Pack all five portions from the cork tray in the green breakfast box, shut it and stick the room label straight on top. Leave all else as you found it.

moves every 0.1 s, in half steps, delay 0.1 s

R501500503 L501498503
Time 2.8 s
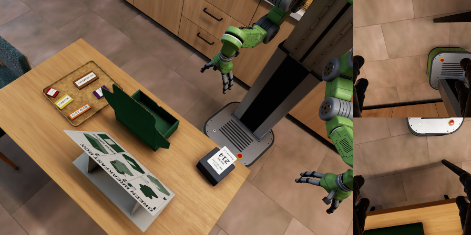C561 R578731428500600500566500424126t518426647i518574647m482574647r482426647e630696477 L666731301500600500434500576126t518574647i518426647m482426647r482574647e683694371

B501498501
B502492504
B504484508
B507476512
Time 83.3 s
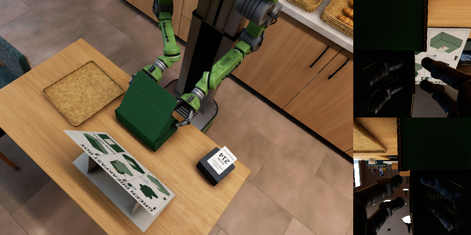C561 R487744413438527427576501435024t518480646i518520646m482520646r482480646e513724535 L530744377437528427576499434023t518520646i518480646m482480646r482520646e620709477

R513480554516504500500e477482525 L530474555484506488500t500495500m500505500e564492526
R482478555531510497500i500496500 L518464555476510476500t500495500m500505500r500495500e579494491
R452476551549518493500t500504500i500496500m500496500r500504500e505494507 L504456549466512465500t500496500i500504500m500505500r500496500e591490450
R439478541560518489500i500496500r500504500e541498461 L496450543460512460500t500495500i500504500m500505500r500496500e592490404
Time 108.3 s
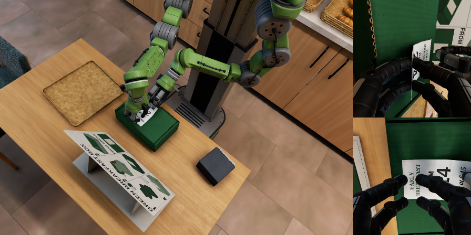C561 R490743381500600501566499575010t518487646i518513646m482513647r482486646e515695452 L505746398447560440460420455000t518504645i518495646m482495645r482505645e614721431

R502534504
R500526503 L502498501t500476485i500537473m500532478r500468478
R500514503500502500500 Lt500491496i500514493m500512494r500488494
R502514504i500499500m500499500 L502500501t500501500i500500501m500500501r500500501
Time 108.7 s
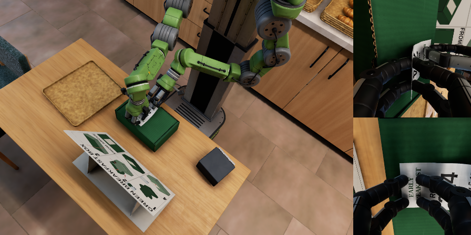C561 R490749381500600499566501575009t518488646i518513646m482514646r482487646e516698454 L505746398447560440460420455000t518505645i518495646m482495645r482505645e614721431

Rt500504499i500492497m500492497r500506498 Lt500501500i500499500m500499500r500501500
Rt500509497i500486494m500485494r500513495 Lt500501499i500498499m500499499r500501499
Rt500512495i500482492m500482492r500517492 Lt500501499i500498499m500499499r500501499
Rt500496503i500507503m500506503r500495503 Lt500506500i500493500m500495500r500505500
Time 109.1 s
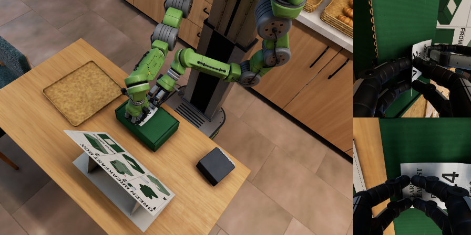C561 R490750381499600500566501575000t518492644i518505643m482506643r482493644e516698453 L505747398447560440460420455000t518507646i518493646m482493645r482507645e614721431

Rr500493503 Lt500510501i500488501m500490501r500511501
Rt500493503i500508503m500507503 Lt500508501i500487500m500490501r500509501
Rt500493503m500505502r500494502 Li500489500m500494501
Rt500493503i500504502m500505502r500495503 Lt500502500i500493499
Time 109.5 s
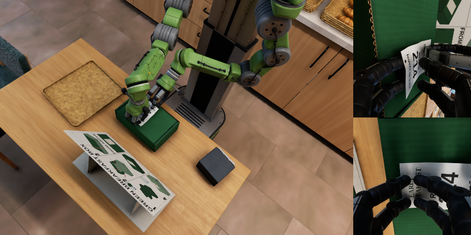C561 R491749381499600499566501575003t518491645i518510645m482510645r482490645e516698453 L505746398447560440460420455018t518516646i518482647m482484646r482516646e614721431

Rt500492503i500505502m500506502r500494503
Rr500493503 Li500496500
Rt500491503i500505502m500506502 Lm500498500
Rt500491503i500506502m500506502r500492503 Li500497501
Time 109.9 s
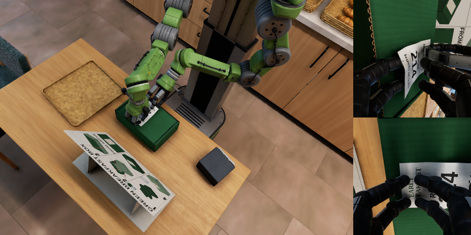C561 R491749381500600499567501575005t518490645i518511646m482512646r482490645e516698453 L505746398447560440460420455021t518518646i518480646m482483646r482517646e614721431

Rt500491503r500492503
Rm500505502r500492503 L500500500i500498501m500498501
Rt500492504r500492503 L498500496501500498500i500499501
Rr500492503 L496500495i500500501m500498501
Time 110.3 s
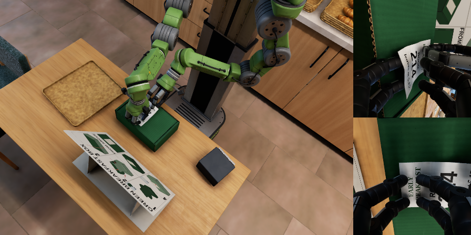C561 R491749381500600499567501575010t518487646i518513646m482514647r482488646e516698453 L505746398447560440460420455022t518518646i518480646m482483646r482517646e613721431

Rr500492503 L496500495501500498500
Ri500502501 L500500500i500501500
Rm500501501r500493502 L502500504
Ri500500501 L505500506i500502500
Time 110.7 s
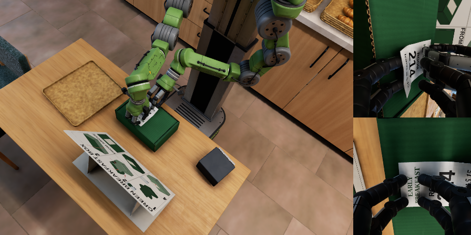C561 R491749381499600499567501575013t518487647i518516647m482516647r482487647e516698453 L505746398448561441459421454021t518518646i518480647m482482647r482517646e613721431

Ri500499500 L508500509
Rt500494502m500499500 L508500509i500502500m500499500
Ri500499500r500495502 L506500509
Ri500498499r500495501 L506500509
